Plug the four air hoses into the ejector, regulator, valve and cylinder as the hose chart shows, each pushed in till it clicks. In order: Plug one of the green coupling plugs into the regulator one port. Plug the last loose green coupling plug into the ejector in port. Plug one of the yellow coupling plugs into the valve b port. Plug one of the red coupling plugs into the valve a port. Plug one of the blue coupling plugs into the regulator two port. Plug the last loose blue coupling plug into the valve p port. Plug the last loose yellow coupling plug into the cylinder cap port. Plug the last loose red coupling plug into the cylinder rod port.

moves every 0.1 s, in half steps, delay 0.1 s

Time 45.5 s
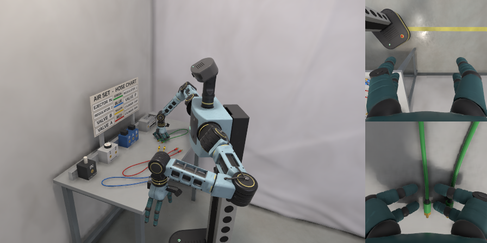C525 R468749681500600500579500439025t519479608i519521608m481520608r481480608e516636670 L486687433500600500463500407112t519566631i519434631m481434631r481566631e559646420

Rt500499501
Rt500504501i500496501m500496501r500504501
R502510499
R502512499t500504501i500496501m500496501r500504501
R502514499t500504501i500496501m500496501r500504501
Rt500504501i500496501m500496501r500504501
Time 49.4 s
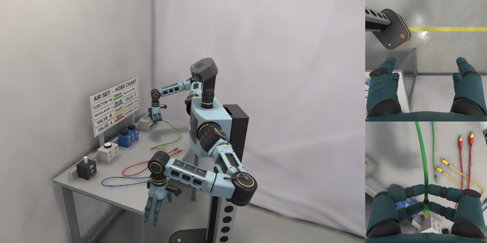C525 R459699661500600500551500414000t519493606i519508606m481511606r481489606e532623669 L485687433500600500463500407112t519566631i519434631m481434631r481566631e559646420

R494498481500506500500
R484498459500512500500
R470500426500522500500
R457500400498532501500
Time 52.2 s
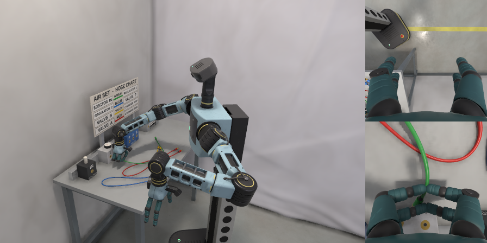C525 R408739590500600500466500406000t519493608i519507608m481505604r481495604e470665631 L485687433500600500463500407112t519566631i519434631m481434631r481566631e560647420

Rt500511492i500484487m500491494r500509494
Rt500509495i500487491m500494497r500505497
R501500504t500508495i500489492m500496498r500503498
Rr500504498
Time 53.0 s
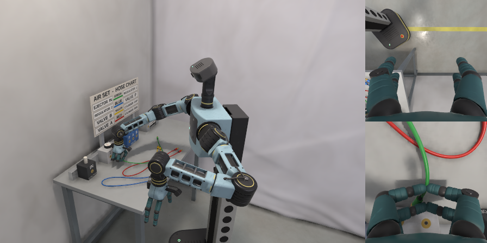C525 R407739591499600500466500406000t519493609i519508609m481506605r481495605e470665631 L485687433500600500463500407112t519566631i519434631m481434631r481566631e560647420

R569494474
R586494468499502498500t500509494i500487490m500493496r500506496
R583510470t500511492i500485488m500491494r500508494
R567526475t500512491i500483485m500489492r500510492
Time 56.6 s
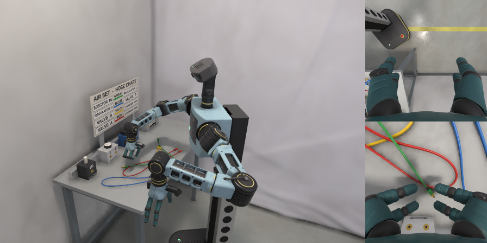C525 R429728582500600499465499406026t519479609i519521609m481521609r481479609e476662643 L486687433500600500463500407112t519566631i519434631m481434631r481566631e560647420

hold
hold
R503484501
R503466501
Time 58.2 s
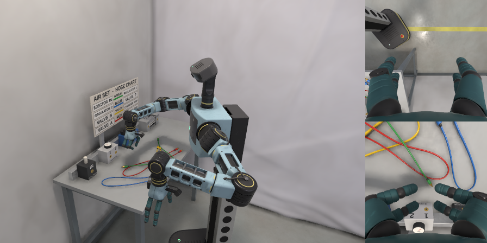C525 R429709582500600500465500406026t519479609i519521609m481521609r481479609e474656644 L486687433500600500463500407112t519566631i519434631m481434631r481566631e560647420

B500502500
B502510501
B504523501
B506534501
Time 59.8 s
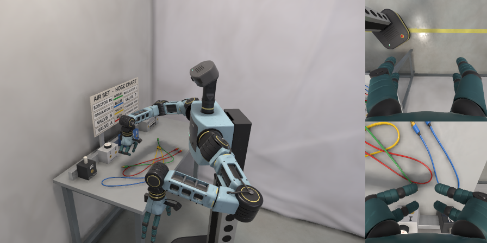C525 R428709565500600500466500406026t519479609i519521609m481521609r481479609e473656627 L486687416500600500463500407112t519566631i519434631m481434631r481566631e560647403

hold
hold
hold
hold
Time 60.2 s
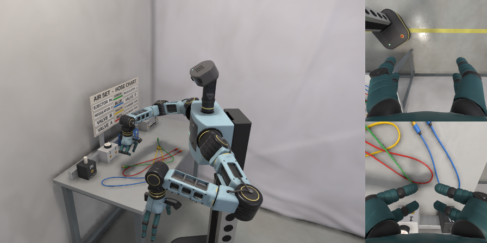C525 R428709565500600500466500406026t519479609i519521609m481521609r481479609e473656627 L485687416500600500463500407112t519566631i519434631m481434631r481566631e560647403

R510500522500504500500
R518502547500508500500
R530506587500514500500
R541508619500522500500
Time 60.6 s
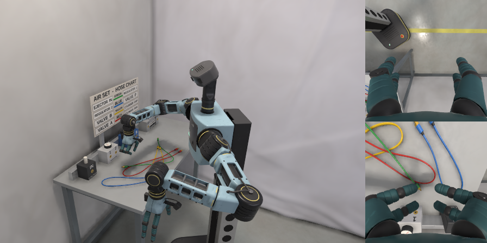C525 R431709571500600500462500407026t519479609i519521609m481521609r481479609e477655632 L485687416500600500463500407112t519566631i519434631m481434631r481566631e560647403

R549508644500532500500
R555508654500540500500
R556510658500546500500
R554508653500546500500
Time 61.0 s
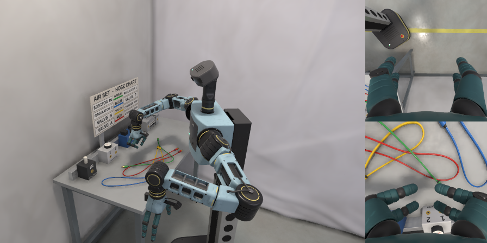C525 R439711596499600500444499417026t519479609i519521609m481521609r481479609e495646647 L486687416500600500463500407112t519566631i519434631m481434631r481566631e560647403

R542506617501536497500
R527502573501524497500
R515500544502514499500
R508500531502512499500
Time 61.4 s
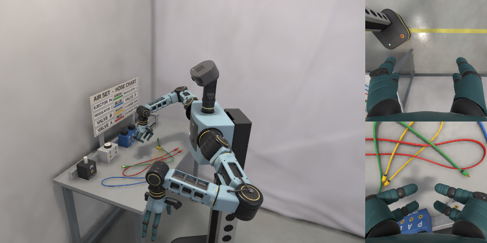C525 R444712611500600500431500428026t519479609i519521609m481521609r481479609e505639652 L486687416500600500463500407112t519566631i519434631m481434631r481566631e559647403

R509502526500510500500e516490503
R511502526500510500500e516492503
R513502525500510500500e521506506 Le502504499
R512500523500510500500e522510503 Le501500502
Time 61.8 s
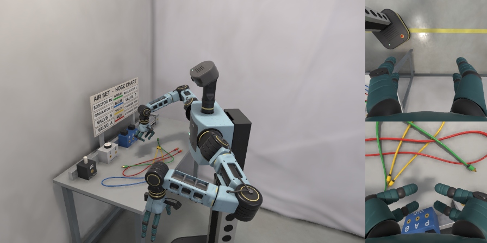C525 R445712616500600500427500432026t519479609i519521609m481521609r481479609e509636652 L485687416500600500463500407112t519566631i519434631m481434631r481566631e559647403

R510500524500510500500e522510501
R510502524500510500500e520506502
R513504525500510500500e520504502
R511502526500508500500e519504500
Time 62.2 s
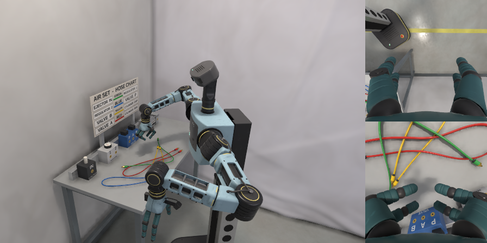C525 R447713620500600500423500436026t519479609i519521609m481521609r481479609e512637653 L485687416500600500463500407112t519566631i519434631m481434631r481566631e559647403

R517502545500516500500e536510500
R532504586500534500500e560516503
R544510622500548500500
R551514643500556500500
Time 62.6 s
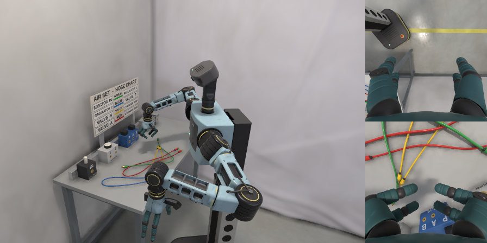C525 R450713630500600500415500447026t519479609i519521609m481521609r481479609e518639654 L485687416500600500463500407112t519566631i519434631m481434631r481566631e559647403

R551522643500554500500
R547534632502546499500
R541546613502536499500e528504497
R534558592502526499500e512508498
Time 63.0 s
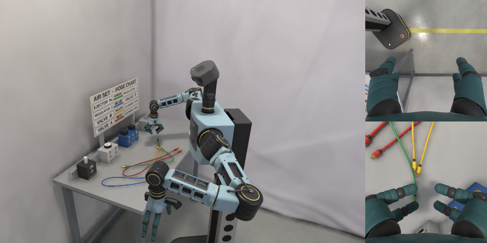C525 R458718653500600499404500474026t519479609i519521609m481521609r481479609e530640654 L486687417500600500463500407112t519566631i519434631m481434631r481566631e559647403

R528564575503518501500
R523566560503512501500
R517558549503510501500
R512546536
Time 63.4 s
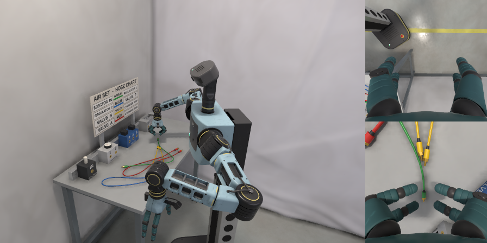C525 R463730666500600499401500485026t519479609i519521609m481521609r481479609e530641654 L485687417500600500463500407112t519566631i519434631m481434631r481566631e559647403

R508530525503504501500
R506516513
hold
hold
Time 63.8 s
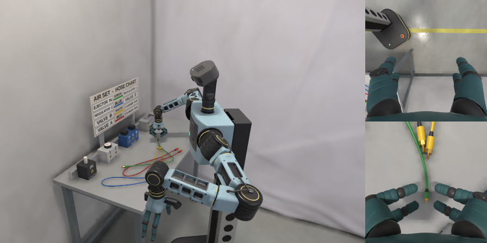C525 R463734669500600500401500487026t519479609i519521609m481521609r481479609e528641654 L485687417500600500463500407112t519566631i519434631m481434631r481566631e559647403

hold
hold
hold
R499500498
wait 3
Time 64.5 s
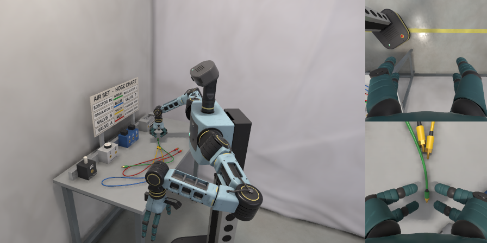C525 R463734669500600500401500487026t519479609i519521609m481521609r481479609e528641654 L485687417500600500463500407112t519566631i519434631m481434631r481566631e559647403

R500514506
R498530513
R498546518
R496554518500500500500e441494501
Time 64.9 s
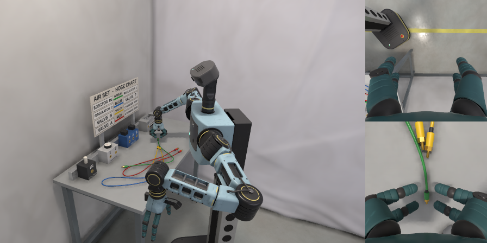C525 R463738671500600500401500487026t519479609i519521609m481521609r481479609e524641654 L486687416500600500463500407112t519566631i519434631m481434631r481566631e559647403

R497552516
R499548509
R499540504
R501532502
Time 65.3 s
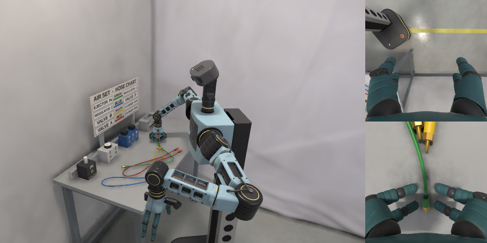C525 R462747673500600500401500487026t519479609i519521609m481521609r481479609e515640653 L485687417500600500463500407112t519566631i519434631m481434631r481566631e559646403

hold
R502508499
hold
hold
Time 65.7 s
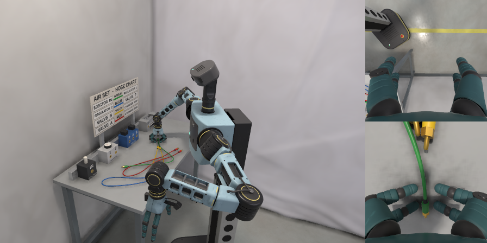C525 R462749673500600500401500487025t519479609i519521609m481521609r481479609e513640653 L486687416500600500463500407112t519566631i519434631m481434631r481566631e559646403

R504508501t500504501i500495501m500495501r500504501
R504510501
R503512501t500504501r500504501
Rt500504501i500496501m500495501r500504501
R500512500t500504501i500496501m500496501r500504501
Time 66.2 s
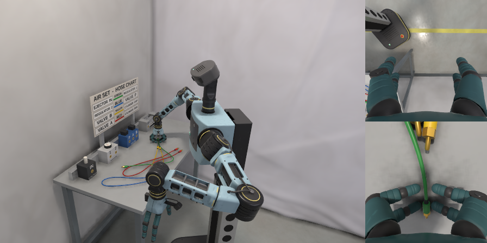C525 R462749673500600500401500487015t519485608i519516608m481516608r481484608e513640653 L486687416500600500463500407112t519566631i519434631m481434631r481566631e559646403

Rt500504501i500496501m500496501r500504501
Rt500504501i500496501m500496501r500504501
R503512501t500504501i500496501m500501501r500499501
Rt500504501i500496501r500498501
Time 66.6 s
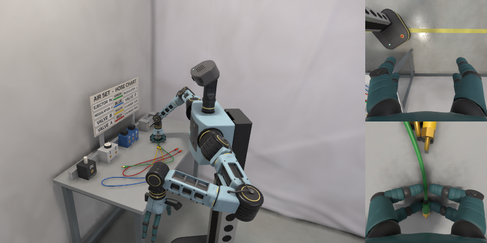C525 R462749673500600500401500487004t519490608i519511608m481513608r481487608e513640653 L486687416500600500463500407112t519566631i519434631m481434631r481566631e559646403

Rt500504501i500496501
Rt500499501i500500501r500499501
Rt500505497i500492495m500491495r500509495
Rt500510491i500484486m500483487r500517487
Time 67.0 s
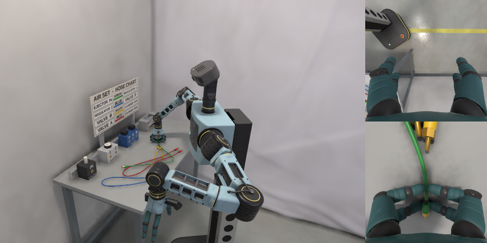C525 R462749673500600500401500487002t519491608i519510608m481513608r481486608e513640653 L486687416500600500463500407112t519566631i519434631m481434631r481566631e559646403

Rt500514488i500479480m500479481r500521481
Ri500480481r500520482
Ri500481482m500481483r500519483
hold
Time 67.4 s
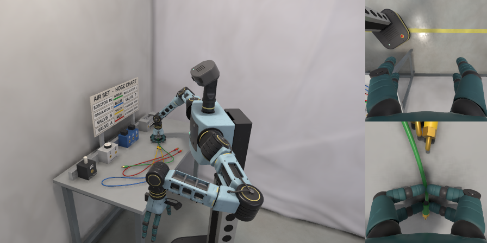C525 R462749673500600500401500487000t519492607i519508606m481511607r481489606e513641653 L486687416500600500463500407112t519566631i519434631m481434631r481566631e559646403

R500502500
R500488500
R500468500
R500440500t500513489e541484507
R501418497
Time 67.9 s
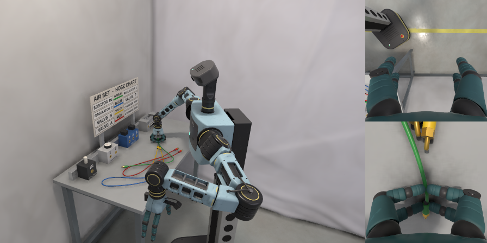C525 R462747673500600500401500487000t519492607i519508607m481511607r481489606e517640654 L485687417500600500463500407112t519566631i519434631m481434631r481566631e559646403

R502402493
R500396483500496500500
R495398466500492500500
R490404446499486498500
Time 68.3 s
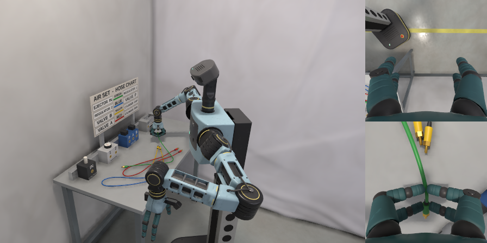C525 R462733672500600500401500486000t519492607i519508607m481511607r481489606e524637654 L485687416500600500463500407112t519566631i519434631m481434631r481566631e559646403

R488412428499482498500
R486418416499478498500
R484422410500476500500
R483426408499476498500i500482483
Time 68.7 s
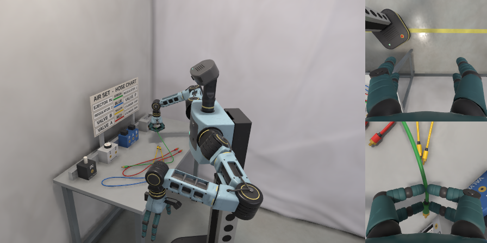C525 R460718661500600500403500477000t519492607i519508606m481511607r481489606e531635654 L485687417500600500463500407112t519566631i519434631m481434631r481566631e559646403

R483428408497476499500e500502500
R485434414497478499500e494506500
R489440425498480501500
R493452441500486500500r500518484
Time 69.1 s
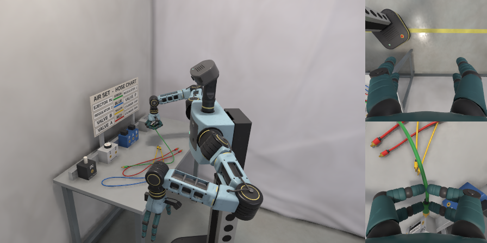C525 R457705645500600500407500463000t519492607i519508606m481511607r481489606e531635654 L485687416500600500463500407112t519566631i519434631m481434631r481566631e559646403

R494464458500490500500
R497478473499494498500
R499488485
hold
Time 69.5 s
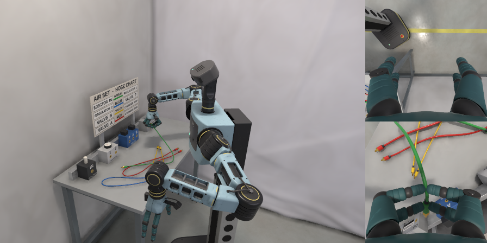C525 R456699638500600501409500458000t519492607i519508606m481511607r481489606e530635654 L485687416500600500463500407112t519566631i519434631m481434631r481566631e559646403

R501498497498498501500
hold
hold
hold
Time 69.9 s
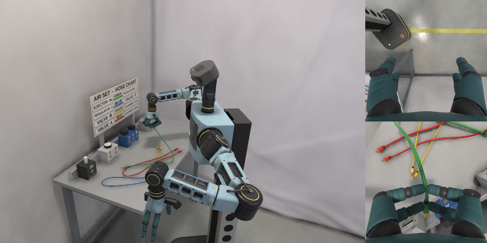C525 R455699637500600500410500457000t519492607i519508607m481511607r481489606e529635654 L485687416500600500463500407112t519566631i519434631m481434631r481566631e559646403

hold
hold
hold
R492500484500492500500
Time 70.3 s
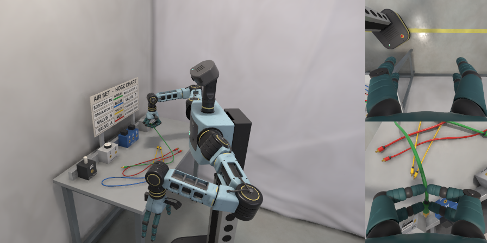C525 R455699637500600500410500457000t519492607i519508607m481511607r481489606e530635654 L485687416500600500463500407112t519566631i519434631m481434631r481566631e559646403

R481500462500482500500
R461498431500466500500
R447500406501452502500
R438504388501444502500
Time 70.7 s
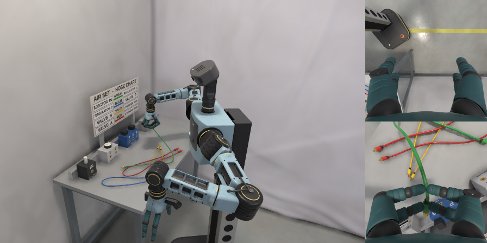C525 R452699632500600500414500449000t519492607i519508607m481511607r481489606e525635654 L486687417500600500463500407112t519566631i519434631m481434631r481566631e559646403

R436512382501442502500
R439526384501448502500
R440538387501452502500
R445554396499460503500
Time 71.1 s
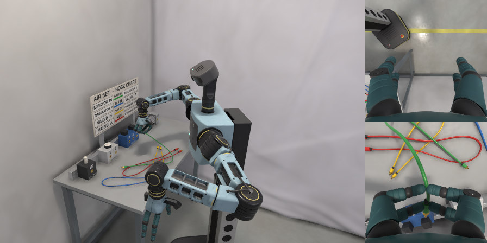C525 R440702611500600501437501422000t519492607i519508607m481511607r481489606e502637651 L485687416500600500463500407112t519566631i519434631m481434631r481566631e559646403

R450566403499466503500e398516455
R452576411499472503500e407522450
R453582419501476502500e414528445
R452586434499478503500e424532444
